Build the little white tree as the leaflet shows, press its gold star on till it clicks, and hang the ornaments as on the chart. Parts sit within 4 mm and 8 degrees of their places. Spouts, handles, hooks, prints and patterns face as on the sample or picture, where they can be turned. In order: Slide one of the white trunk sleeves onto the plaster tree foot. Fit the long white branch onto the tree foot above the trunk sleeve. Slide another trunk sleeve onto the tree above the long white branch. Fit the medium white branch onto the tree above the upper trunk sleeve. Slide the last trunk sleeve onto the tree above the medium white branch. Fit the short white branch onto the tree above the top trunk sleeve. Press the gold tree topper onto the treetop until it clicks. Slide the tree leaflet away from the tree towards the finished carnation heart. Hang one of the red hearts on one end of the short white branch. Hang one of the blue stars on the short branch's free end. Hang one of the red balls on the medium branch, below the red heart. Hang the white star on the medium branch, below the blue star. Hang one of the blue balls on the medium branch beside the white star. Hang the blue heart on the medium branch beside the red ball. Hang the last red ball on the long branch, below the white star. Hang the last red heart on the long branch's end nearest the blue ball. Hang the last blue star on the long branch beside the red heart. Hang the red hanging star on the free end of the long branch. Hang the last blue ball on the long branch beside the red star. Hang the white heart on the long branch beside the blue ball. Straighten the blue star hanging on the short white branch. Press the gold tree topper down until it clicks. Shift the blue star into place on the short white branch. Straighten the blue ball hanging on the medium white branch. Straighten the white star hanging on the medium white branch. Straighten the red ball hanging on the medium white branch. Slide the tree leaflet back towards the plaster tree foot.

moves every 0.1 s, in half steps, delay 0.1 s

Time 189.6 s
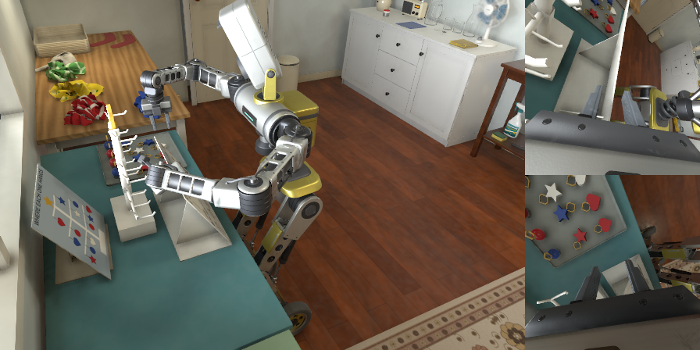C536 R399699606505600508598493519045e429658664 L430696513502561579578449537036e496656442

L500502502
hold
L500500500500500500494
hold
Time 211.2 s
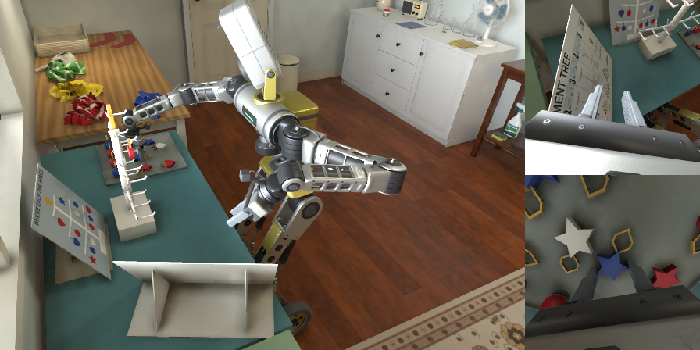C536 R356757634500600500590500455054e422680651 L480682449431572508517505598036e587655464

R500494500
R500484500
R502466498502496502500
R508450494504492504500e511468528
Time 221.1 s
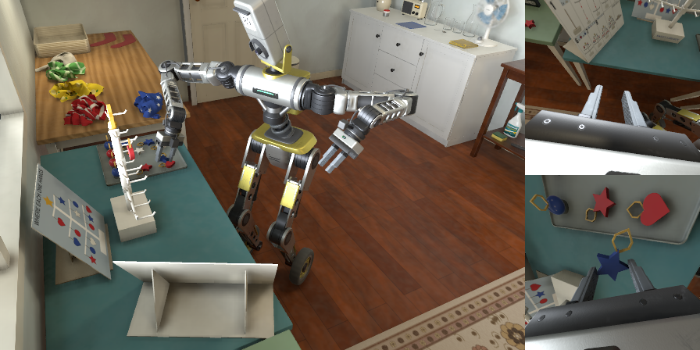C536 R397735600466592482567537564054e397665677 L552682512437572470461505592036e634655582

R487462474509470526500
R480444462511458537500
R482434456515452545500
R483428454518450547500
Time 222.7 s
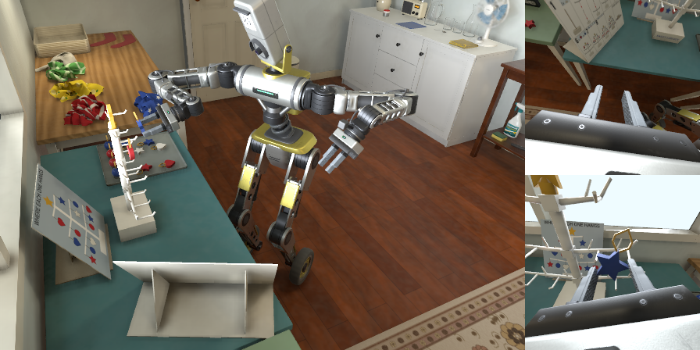C536 R389678567412521457453469582054e392665647 L552682512437572470461505592036e634654582

R491458471521498539500
R494474481513500526500
R496488492506500512500
R498496499502500504500
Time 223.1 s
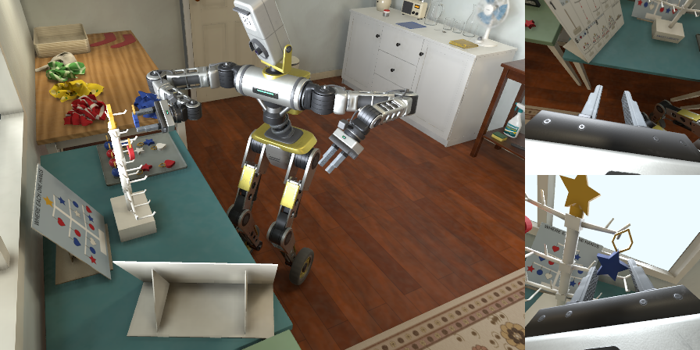C536 R387668561410501457465443574054e392663641 L552682512437572470461505592036e634654582

hold
hold
R495500497
R489500495502500501500
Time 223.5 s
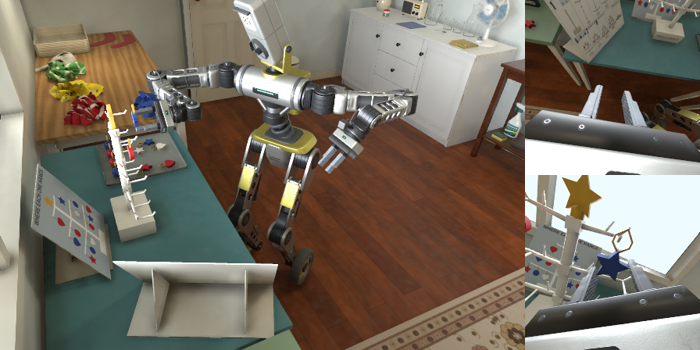C536 R387667561410500457466441573054e392663641 L552682512437572470461505592036e634654582

R480500491503498502500
R470502487
R466506486
R469512485
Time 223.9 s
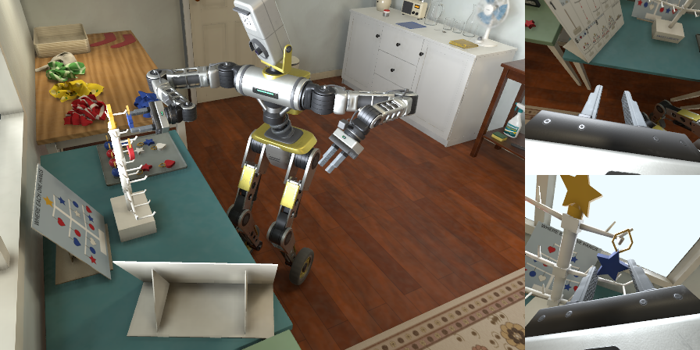C536 R382668559410499457466440572054e392662642 L552682512437572470461505592036e634654582

R473516486
R476516488
R483514493
R489510495
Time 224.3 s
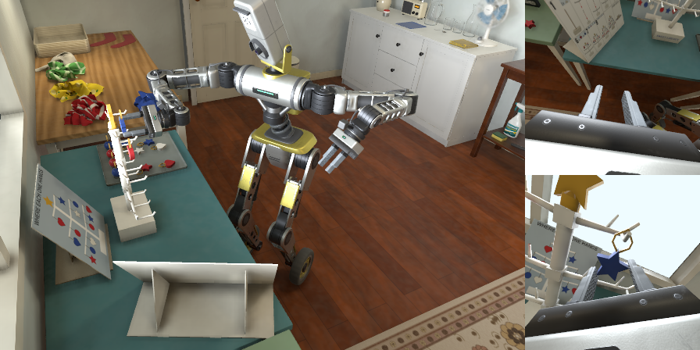C536 R376671556410499457466440572054e392663643 L552682512437572470461505592036e634654582

R497508498
hold
R500502500
hold
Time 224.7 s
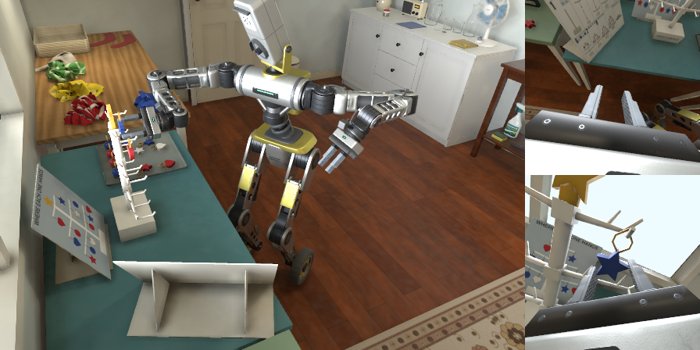C536 R375672555410499457466440572054e392664643 L552682512437572470461505592036e634654582

hold
hold
R500500500502500501511
hold
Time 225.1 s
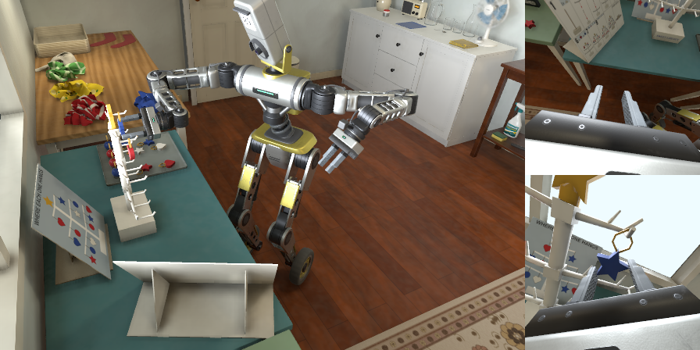C536 R375672555410499457466440572054e392664643 L552682512437572470461505592036e634654582

hold
hold
hold
R502500501
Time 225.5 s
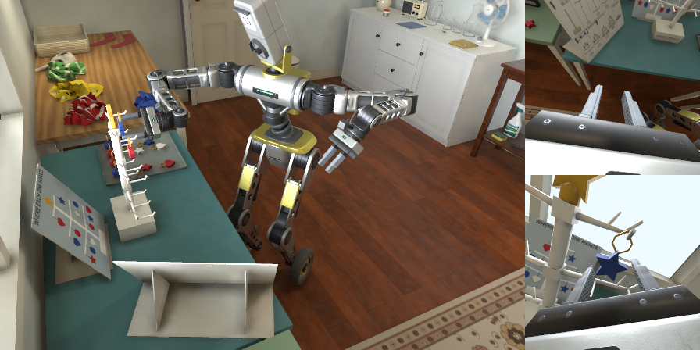C536 R375672555410499457466439572065e392664643 L552682512437572470461505592036e634654582

R505500503
R518500510498500499500
R528502522496502495500
R534512546493502485500
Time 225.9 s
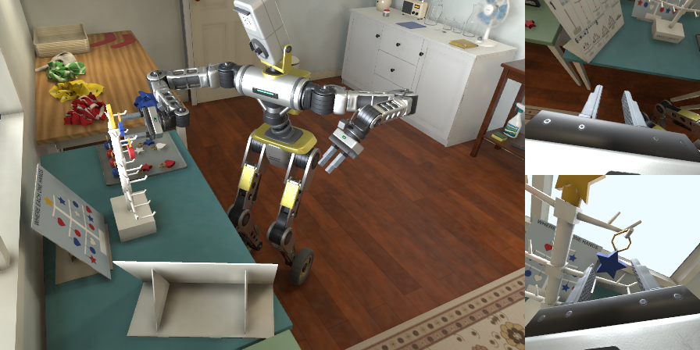C536 R378672557410500457466440572065e392664643 L552682512437572470461505592036e634654582

R527526570489502478494
R504546588486504471500
R482562595486504468497
R466574594487504469500
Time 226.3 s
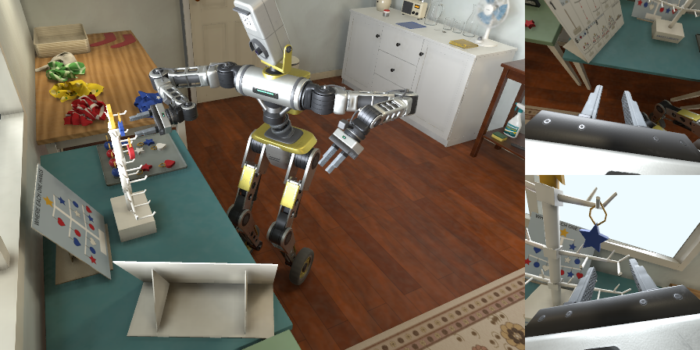C536 R381679572410512458457453577056e392665653 L552682512437572470462505592036e634654582

R458582588489504473500
R454586583491504474500
R451586580493504475500
R448588578493504478500
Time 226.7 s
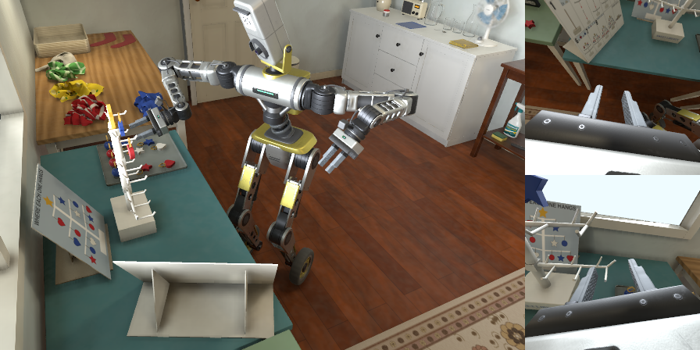C536 R372697591413527459452469582056e397662677 L552682512437572470462505592036e634654582

R447588575493504478500
R447590573493504478500
R445590571494504477500
R445592569494504477500
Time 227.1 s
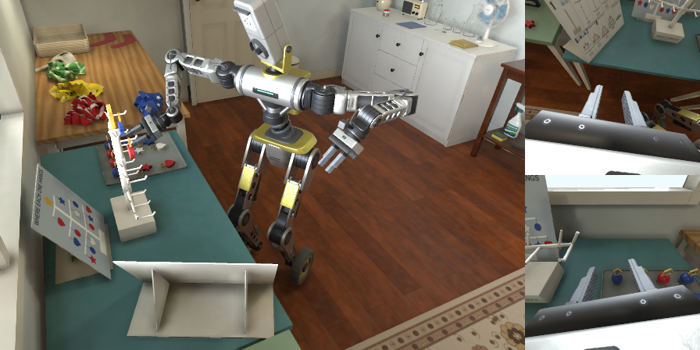C536 R360716607417538460450481585056e403656689 L552682512437572470461505592036e634654582

R447592565493504475500
R448592561494506474500
R452584554495506472500
R465564539496506478500
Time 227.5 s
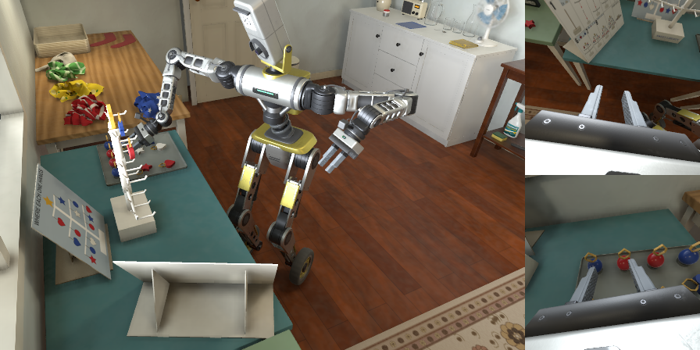C536 R349736621424551460451494587056e405655691 L552682512437572470461505592036e634654582

R478540524498504486500
R491518509
hold
hold
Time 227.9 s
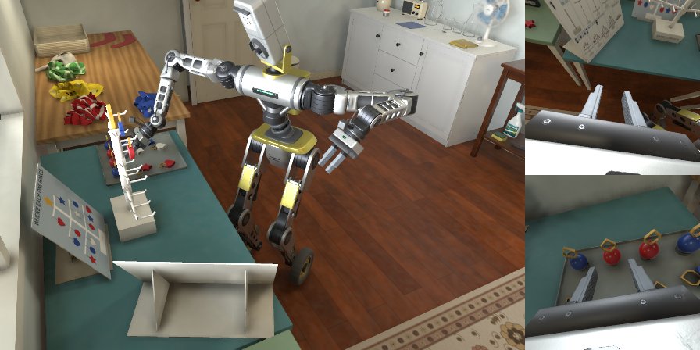C536 R345743625428557461452500588056e403657689 L552682512437572470461505592036e634654582

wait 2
R495504497500502500500
R487510494
R476520486500504500500
R466528479500506500500
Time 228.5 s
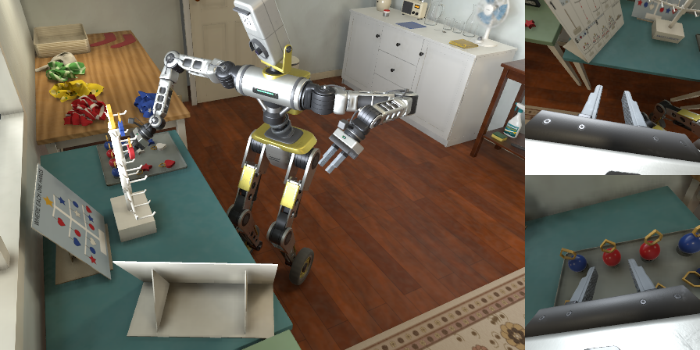C536 R343745624427557462454500589056e403658688 L552682512437572470461505592036e634654582

R463532476500506500500
R463532479500506500500
R470526484
R476518488
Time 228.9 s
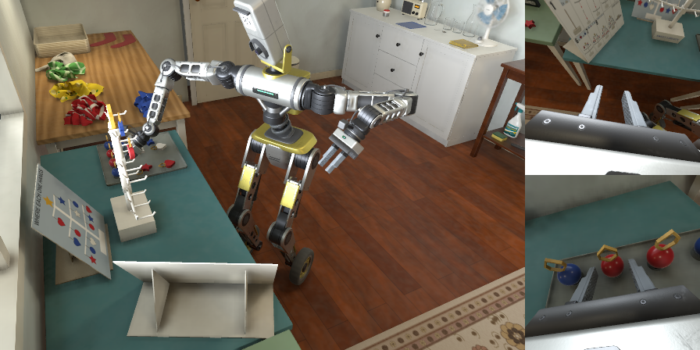C536 R335751619426557465457500590056e399664680 L552682512437572470461505592036e634654582

R485510494
R492506497
hold
R500500500500500500496
